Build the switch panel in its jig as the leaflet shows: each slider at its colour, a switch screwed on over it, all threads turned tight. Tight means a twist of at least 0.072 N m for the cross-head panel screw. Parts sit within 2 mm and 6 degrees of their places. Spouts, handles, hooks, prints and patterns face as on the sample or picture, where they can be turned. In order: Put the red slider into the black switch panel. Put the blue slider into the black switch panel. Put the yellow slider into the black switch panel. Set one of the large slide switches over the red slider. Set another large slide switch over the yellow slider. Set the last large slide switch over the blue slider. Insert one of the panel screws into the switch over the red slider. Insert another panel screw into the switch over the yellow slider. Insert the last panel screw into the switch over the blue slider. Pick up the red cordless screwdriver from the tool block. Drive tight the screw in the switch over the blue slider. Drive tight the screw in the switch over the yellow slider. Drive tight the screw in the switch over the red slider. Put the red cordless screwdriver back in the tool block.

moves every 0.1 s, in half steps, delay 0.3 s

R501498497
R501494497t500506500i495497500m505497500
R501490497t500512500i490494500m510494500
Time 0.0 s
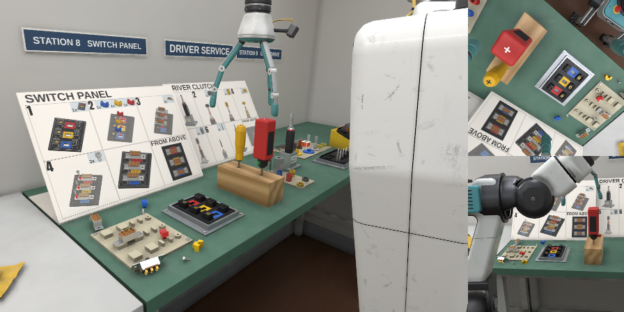C517 R513533441500600500445500416175t500404700i583548700m417548700e602453436

R500488496t500512500i490494500m510494500
Rt500511500i491495500m509495500
Rt500511500i490495500m510495500
Rt500511500i491495500m509495500
Rt500511500i491495500m509495500
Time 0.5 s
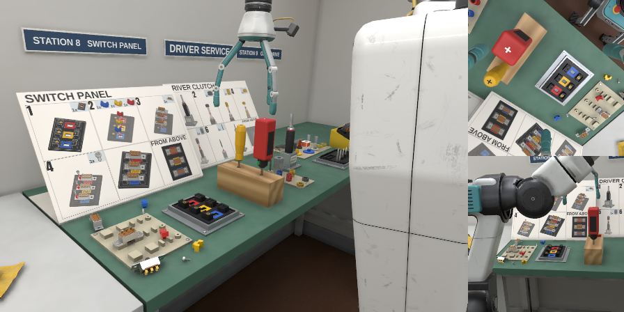C517 R514532441500600500445500416156t500416700i573542700m427542700e602453436

Rt500511500i491494500m509494500
Rt500511500i491494500m509494500
Rt500511500i490494500m510494500
R500496496t500511500i490495500m510495500
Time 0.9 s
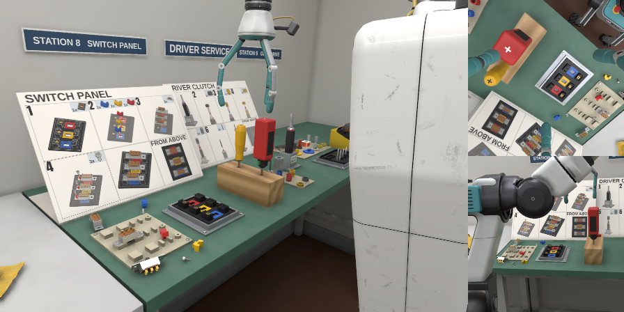C517 R513532440500600500445500416129t500430700i562536700m438536700e602453436

Rt500511500i490495500m510495500
Rt500512500i490494500m510494500
R500496496t500512500i490494500m510494500
Rt500512500i490494500m510494500
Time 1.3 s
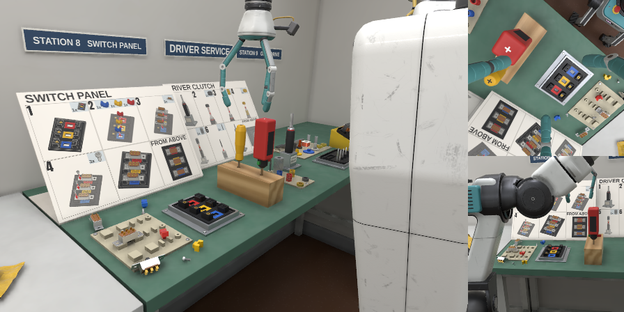C517 R513532440500600500445500416100t500445700i549528700m451528700e602453436

Rt500512500i489494500m511494500
Rt500512500i489494500m511494500
Rt500513500i489494500m511494500
R500496496t500512500i489494500m511494500
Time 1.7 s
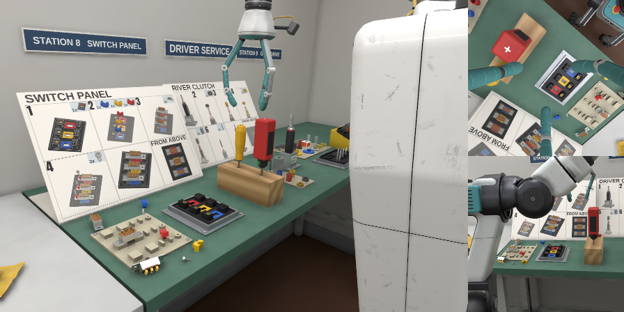C517 R513532440500600500445500416069t500461700i536521700m464521700e602453436

R500486496t500506500i490494500m510494500e503482490
R502470495t500503500i495497500m505497500e502454478
R502452495t500504499i496497499m504497499e503428467
R502438495503500501500t500501500i499499500m501499500e501416463
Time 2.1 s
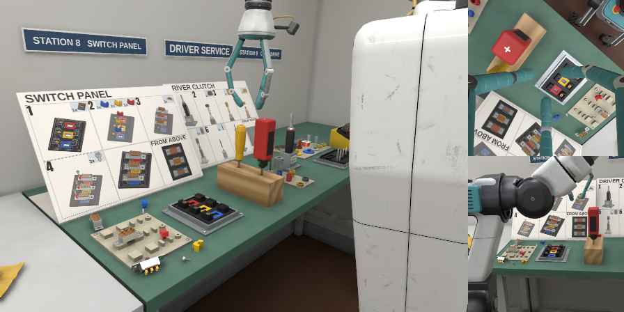C517 R513531440500600500445500416037t500478700i522513700m478513700e602453436

R500436496e499418468
R501438497e499424475
R499444498e497430480
R499448498e496434484
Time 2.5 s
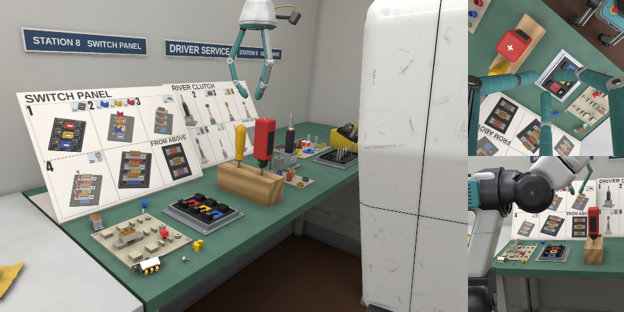C517 R514525440500600500445500416024t500482699i516509699m484509699e602442431

R499450498e494434485
R499448498500500500500e494432485
R501446497e494430483
R499450496e492430484
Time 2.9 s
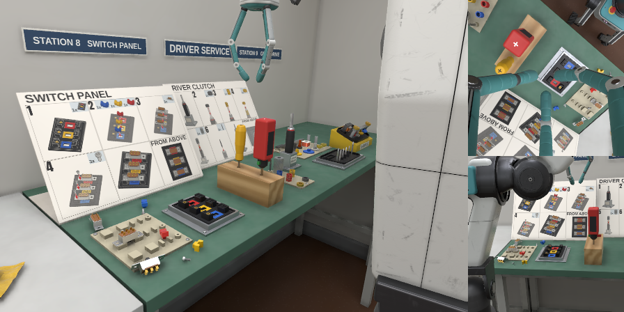C517 R514515440500600500445500416025t500481700i516509700m484509700e601429426

R499460498e489434487
Re489454489
R499490498500500500500
Re497496499
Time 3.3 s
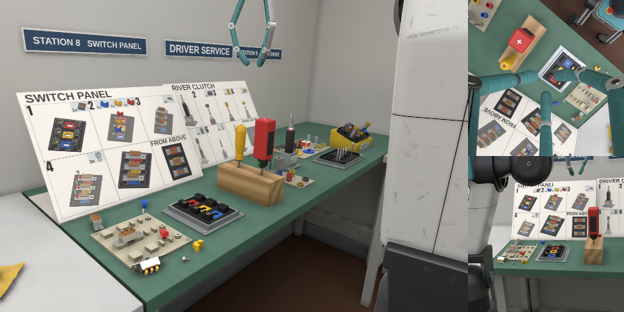C517 R514506440500600500445500416025t500481700i516509700m484509700e600416422

hold
hold
hold
hold
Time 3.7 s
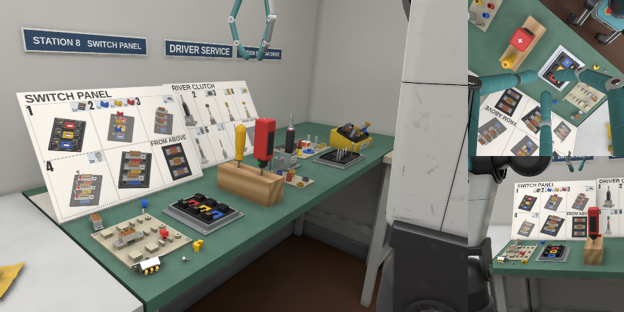C517 R513504440500600500445500416025t500481700i516509700m484509700e598410421

hold
R504496499
R509496501
R515496505499500503500
R522494509498500505500
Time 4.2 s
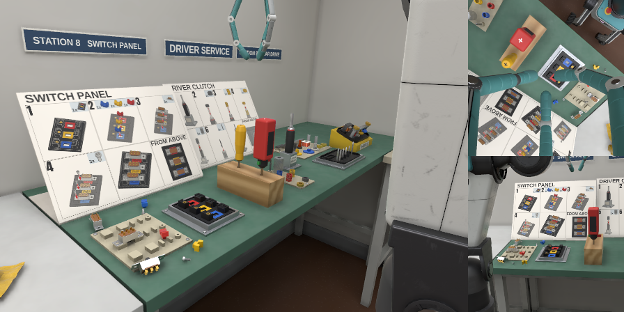C517 R513504440500600500445500417025t500481700i516509700m484509700e598410420

R528494513498500507500
R536496516496500508500
R541498519496498508500e558530506
R544502520495498508500
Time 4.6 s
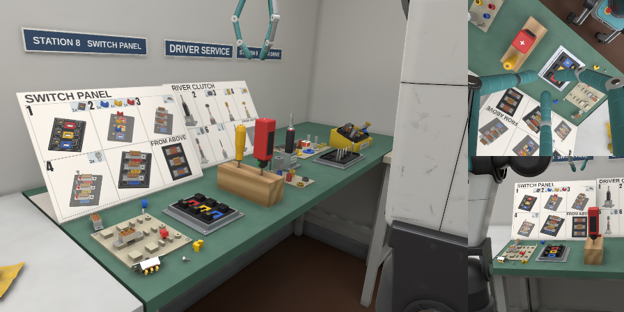C517 R516504442498600499445498417025t500481700i516509700m484509700e601411421

R547504519493498511500
R549508516492496514500
R550516513492494514500
R547522510491490516500
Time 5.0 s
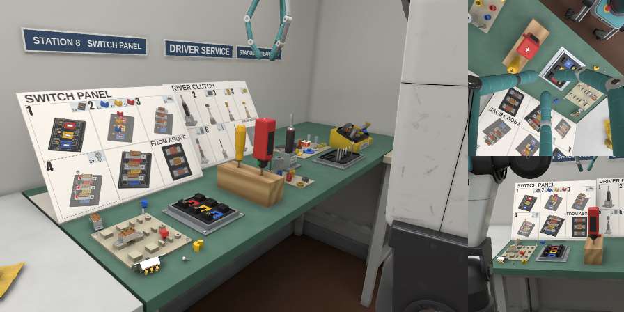C517 R522504445493600496446493416025t500481700i516509700m484509700e610415422

R540530504491488516500
R533536498489484517500e569592524
R527542492489482517500e561600526
R515546484488478519500e552610532
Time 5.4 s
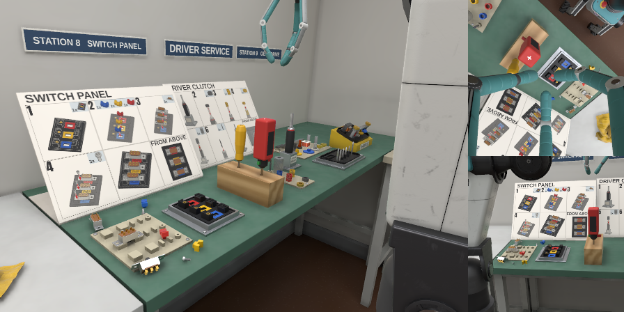C517 R530507448484598491450484415025t500481700i516509700m484509700e623425424

R504550475488472519500e542616533
R490552467489468521500e525622540
R476554460491464521500e514622542
R463552452492460520500e498618546
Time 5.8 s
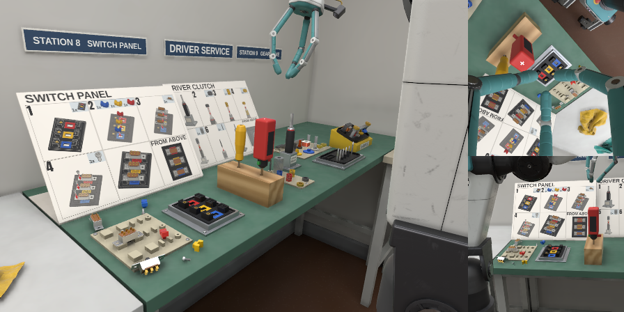C517 R533514447475595482462473411025t500481700i516509700m484509700e634441428

R453548443492454520500e481610547
R442542436495450521500e465604549
R435536430499448520500e452592550
R431530423503444520500e440580552
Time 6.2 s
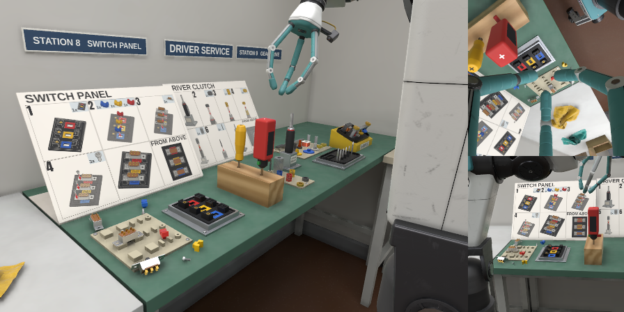C517 R529523439469590470486464408025t500481700i516509700m484509700e638462435

R429524420505442519500e428568548
R429518418509440518500
R432512416513440517500e409546547
R435508418516438515500e409520542
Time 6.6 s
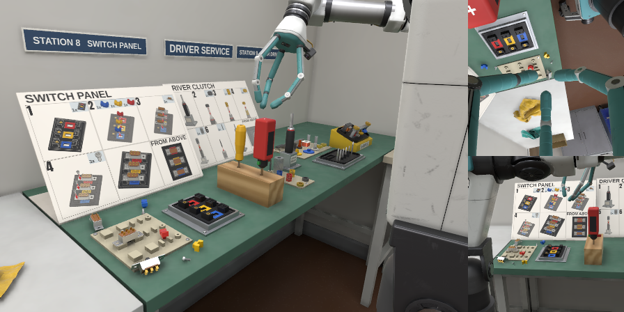C517 R519530427470586459519464409025t500481700i516509700m484509700e629479444

R441504422518438515500e401498537
R449500425521438511500e399486533
R455500431522442509500e404478527
R461498436526444507500e406470522
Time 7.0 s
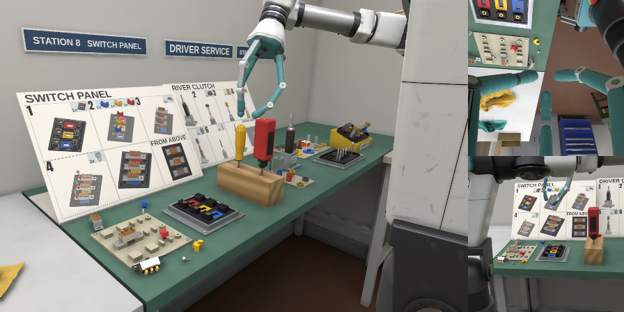C517 R508532413477586455554473420025t500481700i516509700m484509700e613488452

R466498444528446507500e412458516
R474496452530448506500e419452511
R479496461529452504500
R484496468529456502500e431446498
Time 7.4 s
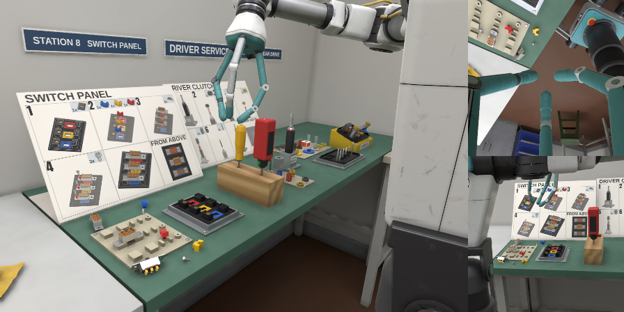C517 R501533402487591461579486441025t500481700i516509700m484509700e595485457

R485496476528458500500e437442496
R489496483528462500500e445436491
R493496488527466498500e454446492
R495496493525472499500e464446488
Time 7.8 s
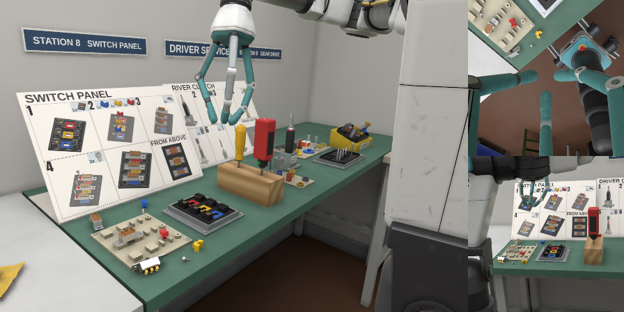C517 R497533397494596474593496464025t500481700i516509700m484509700e579477459

R494494496523476498500e469456490
R497494497518480497500e474460488
R497494499516482498500
R498496501513486500500e490472491
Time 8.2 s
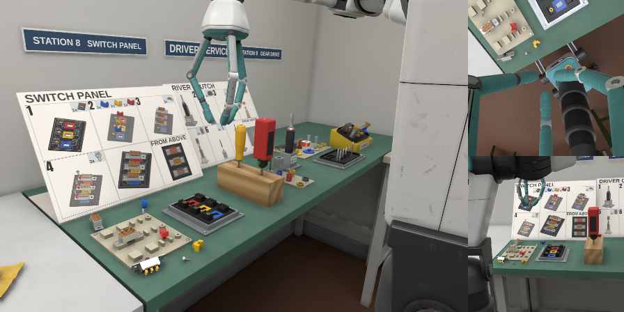C517 R496533397498599489598500483025t500481700i516509700m484509700e570466457

R500496500510490498500
hold
hold
hold
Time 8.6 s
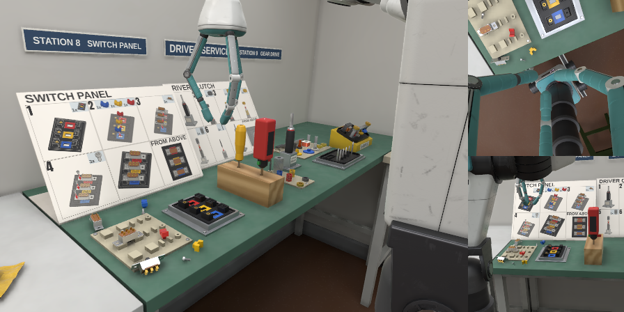C517 R496533398500600498600500493025t500481700i516509700m484509700e565460455

R495506498497500499500
R489516498495500498500
R474536499487500494500
R462554501481500490500
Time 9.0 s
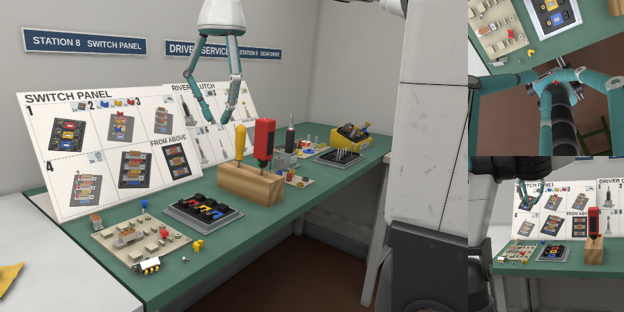C517 R496533398500600500600500494025t500481700i516509700m484509700e564458454

R448578502472500487500
R437596504466500483500
R429610505461500482500e444580499
R426614506461500481500
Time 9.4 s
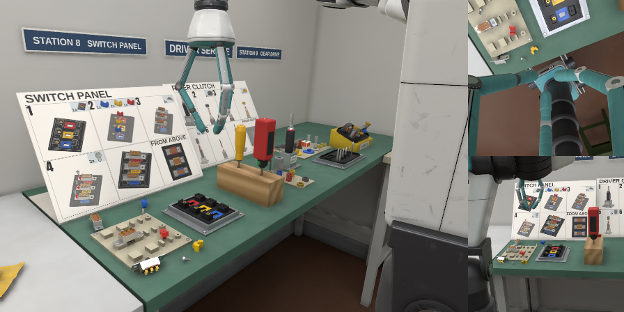C517 R492539398505600492600495494025t500481700i516509700m484509700e561462455

R426616506461500481500
R427618506461500482500
R431612504462500484500
R439604503467500487500
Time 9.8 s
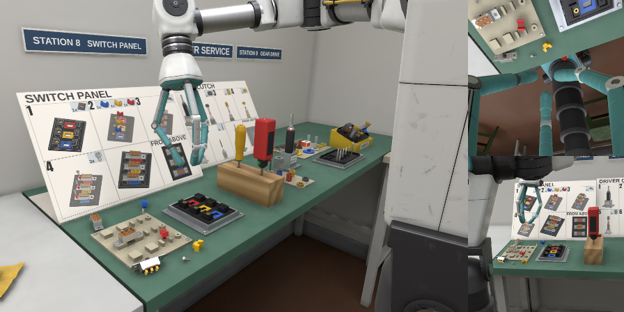C517 R480557397517594470598482497025t500481700i516509700m484509700e551474454

R456590502478500491500
R474576499487502494500
R490556497
R497540499
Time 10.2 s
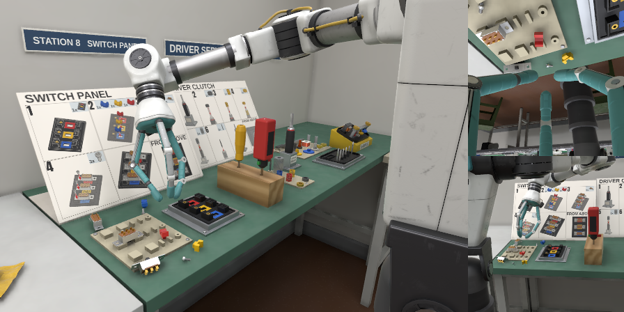C517 R469576397526583450596471503025t500481700i516509700m484509700e537491450

R499522498501500502500
R501508497
hold
hold
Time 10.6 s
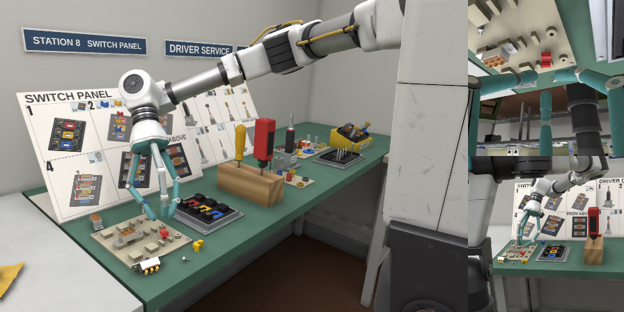C517 R467585397528580447595469503025t500481700i516509700m484509700e532500446

hold
R501506497
R501516497
R501524497499500498500
R501528497
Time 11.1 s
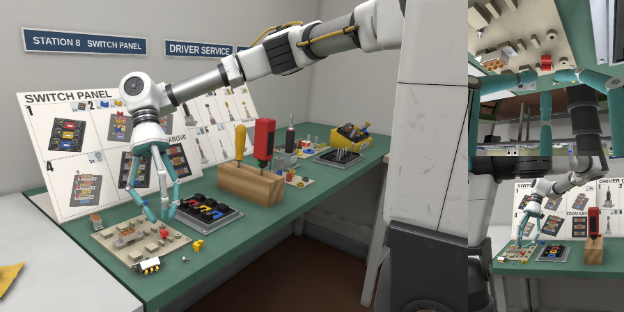C517 R467586397527580447595470504025t500481700i516509700m484509700e532500446

R501528497
R501526497
hold
hold
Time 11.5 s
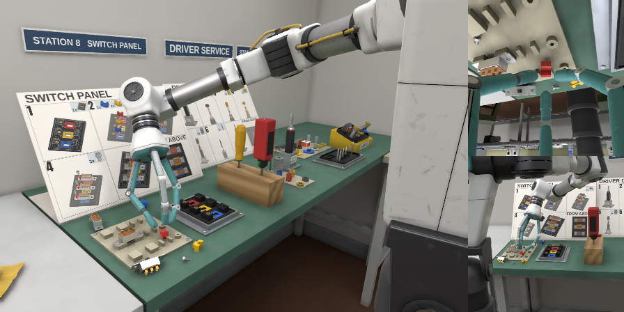C517 R467589397528580447595469504025t500481700i516509700m484509700e532502445

R501500497
hold
hold
Rt500501500i499499500m501499500
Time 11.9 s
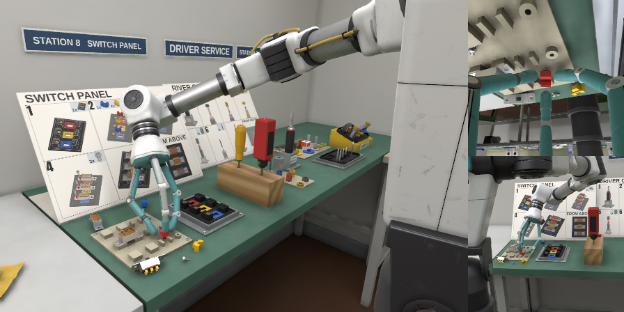C517 R467593397528580447595469504025t500481700i516509700m484509700e531504444

Rt500504498i495497498m505497498
Rt500503500i497499500m503499500
Rt500502499i498499499m502499499
Rt500502500i498499500m502499500
Rt500500501i500499500m500499500
Rt500502499i497498499m503498499
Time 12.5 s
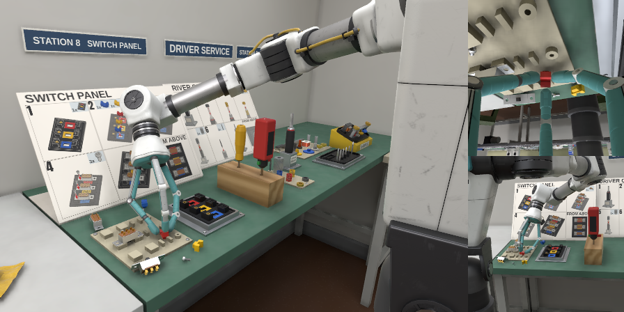C517 R468593397528580447595469504018t500484699i513508699m487508699e531504444

Rt500502499
Rt500503499i496498499m503499499
hold
Ri498497499
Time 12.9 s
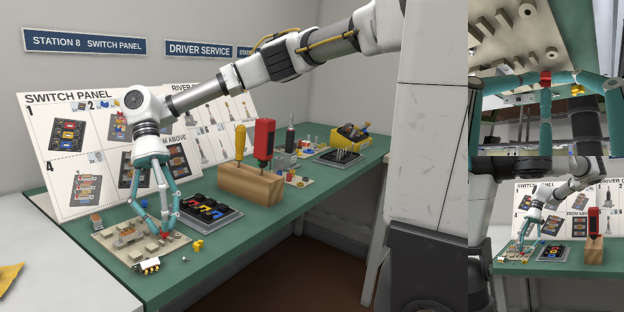C517 R468593397528580447595469504015t500485699i512507699m489506698e531504444

hold
hold
R501488497
R501476497
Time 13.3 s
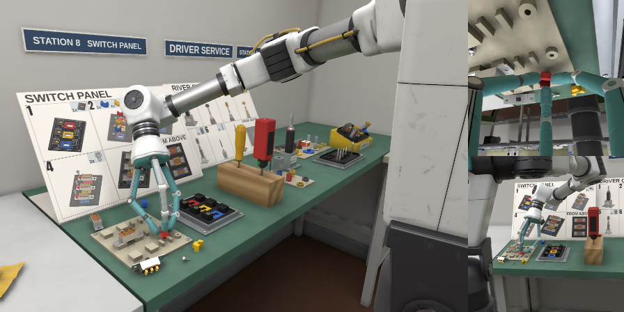C517 R468593397528580447595469504012t500486699i511507699m491505698e531504444

R499458498e505476507
R502448499501498502500e503468509
R501450504502490506500
R505460509504480511500
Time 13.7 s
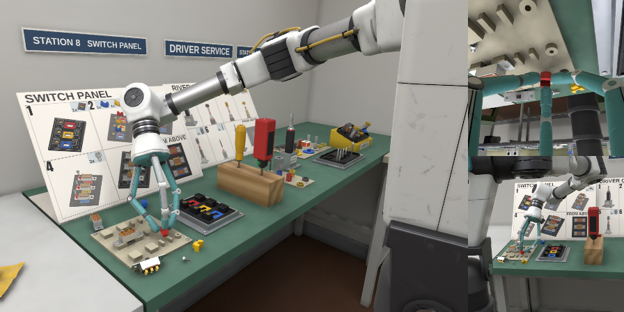C517 R468591397528580447595469504012t500486699i511507699m491505698e532504445

R506472517507464519500
R510482526509452524500
R511486530512442527500
R513490534512436527500
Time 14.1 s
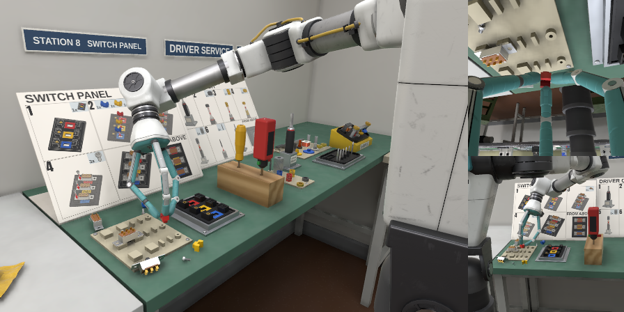C517 R468584399528582450596473510012t500486699i511507699m491505698e532498446

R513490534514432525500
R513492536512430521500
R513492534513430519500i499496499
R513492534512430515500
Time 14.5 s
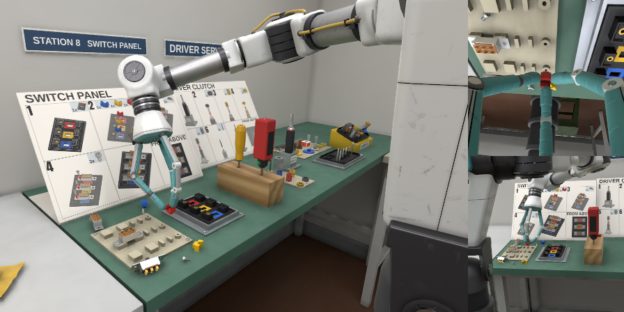C517 R470582405529589465590487540012t500486699i511507699m491505698e533493447

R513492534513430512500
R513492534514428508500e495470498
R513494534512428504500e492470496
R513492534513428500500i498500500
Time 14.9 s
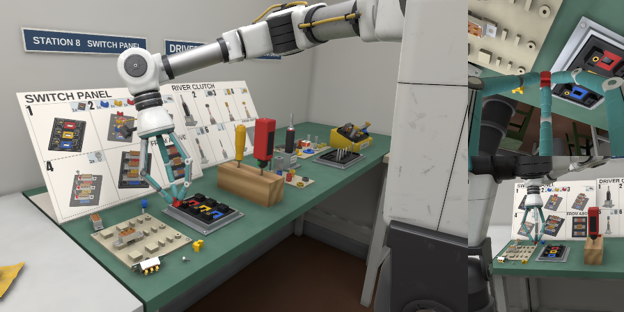C517 R472582413529594483568492573013t500486699i512506699m491505698e533489448

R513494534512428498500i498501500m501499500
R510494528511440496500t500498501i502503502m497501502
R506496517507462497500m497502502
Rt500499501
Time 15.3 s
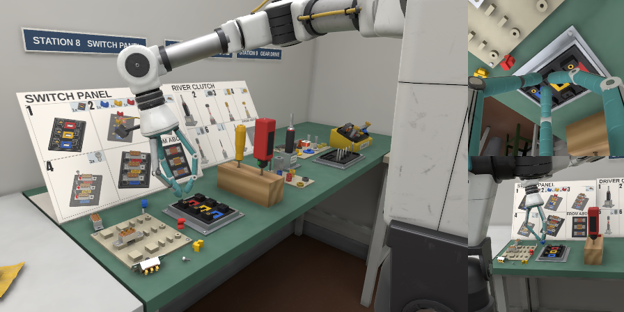C517 R474581420530595503532487594009t500488698i509504698m491505698e532484447

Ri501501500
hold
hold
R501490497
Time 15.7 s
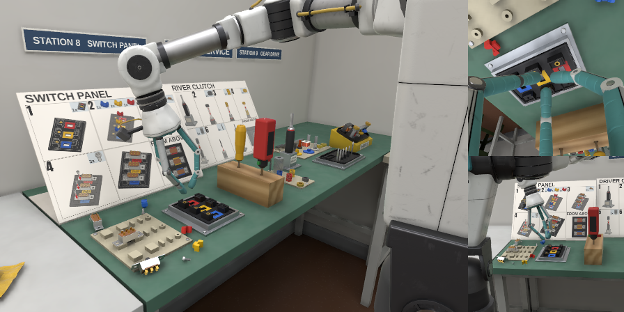C517 R475581424529595513511483598014t500486700i512506700m489507700e531481447

R501478497t500499500i501501500m499500500
R502460493498496501500t500496500i504502500m496502500
R503448486498492501500i503502500
R508466463492476501500
R513500438484456502500
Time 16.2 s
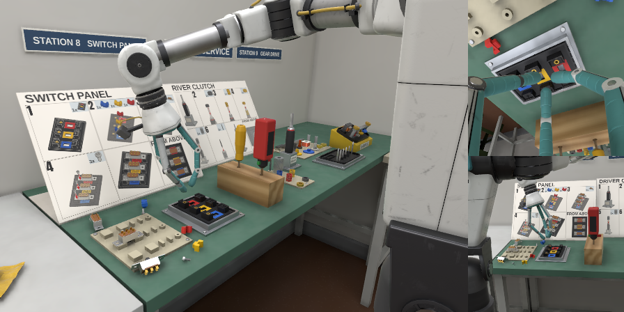C517 R475579425529595513511483598016t500486700i513507699m488507700e531481447

R520534418479438501500
R522550411477432502500
R519556425482442503500
R512560446488460502500
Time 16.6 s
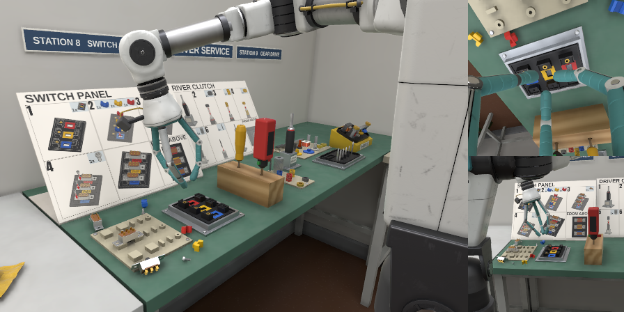C517 R476575418526596512494489599023t500482700i515509699m485509700e532479447

R506554470
R503546484496492501500
R502530493
hold
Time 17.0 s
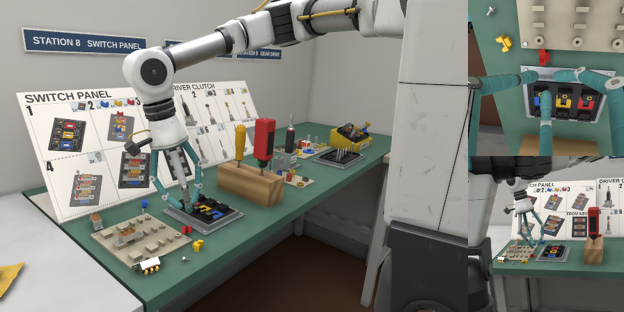C517 R479585407522597511464498593023t500482700i515509699m485509700e532484447

hold
hold
R499504498500498500500
R499510498
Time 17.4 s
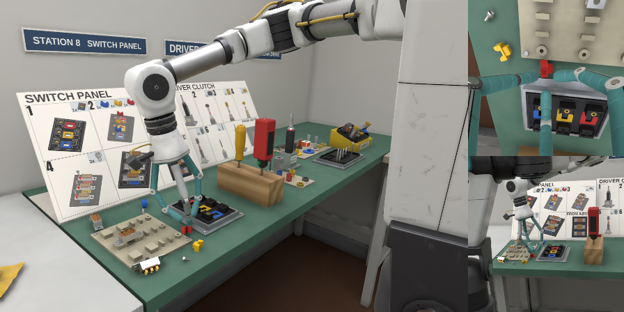C517 R479591405521597510462499592023t500482700i515509699m485509700e531488447

R499518498
R499522498e492506495
R501522497e492506495
R501518497e494508496
hold
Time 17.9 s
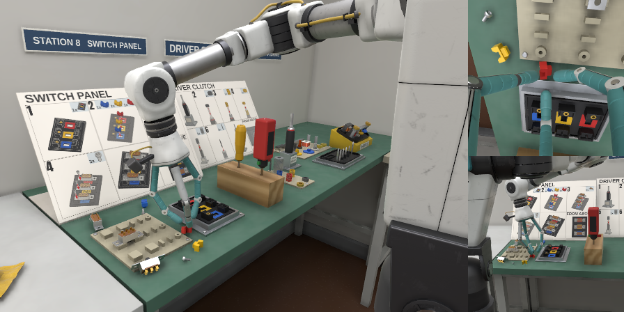C517 R479592406521597510461499592023t500482700i515509699m485509700e531489446

R501504497
hold
hold
Rt500503500i498499500m503498500
